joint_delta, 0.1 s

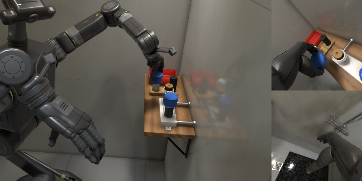R joints 129 77 -75 118 -87 98 -138, 399 -339 276, 0 0 -100, 100 0 0, 96, tips 15 -12 123, 21 106 124, 4 106 125, -13 107 122, -28 104 102. L joints 134 40 -119 99 86 -104 125, 518 294 158, 0 0 -100, -24 -97 0, 52, tips 16 -13 125, 24 -80 125, 6 -80 125, -10 -43 56, -22 -42 50. Torso joints 191. Base. Camera 592 -729 688, -14 85 -52, 98 19 6

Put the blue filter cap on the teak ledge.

R497501498501498497500500 L461518475550462545535485t501486499i499507500m500506499r500500500l500500501 T501 B500500500
